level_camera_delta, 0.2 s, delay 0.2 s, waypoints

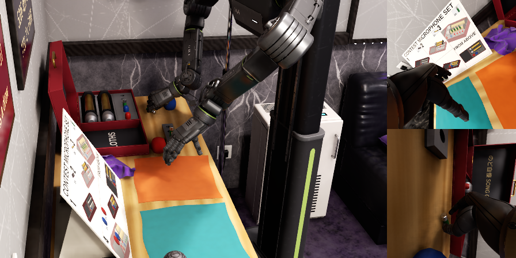R -131 891 1824, -44 74 51, -76 0 -65, 14, tips 12 21 104, 13 59 105, 5 37 62, -8 33 55, -18 33 50. L -6 734 1220, 0 100 0, 92 0 39, 81, tips 13 10 103, 18 -89 104, 3 -90 105, -11 -90 102, -24 -88 86. Base. Camera 911, 1 47 88, 100 -3 0

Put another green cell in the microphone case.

R500507501500499500501t500498500i500500501m501500500r500500499l500500500 L500500500 B501500500
